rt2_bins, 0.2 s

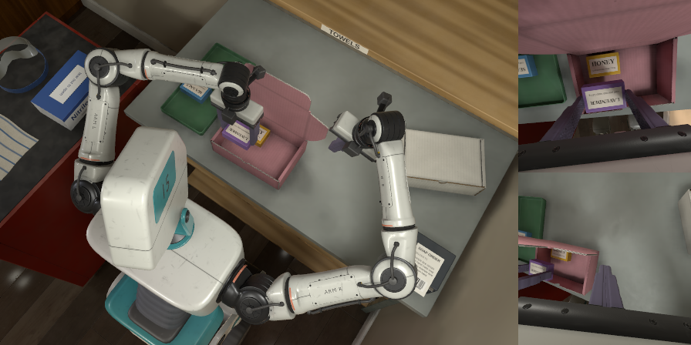R 477 -207 172, 10 34 -93, 3 -94 -34, 0. L 403 44 115, 0 0 -100, -1 -100 0, 85. Base. Camera -35 -298 1204, 31 20 -93, 53 -85 0

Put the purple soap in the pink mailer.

0 128 128 128 128 128 128 246 127 124 125 128 128 127 92 128 128 128
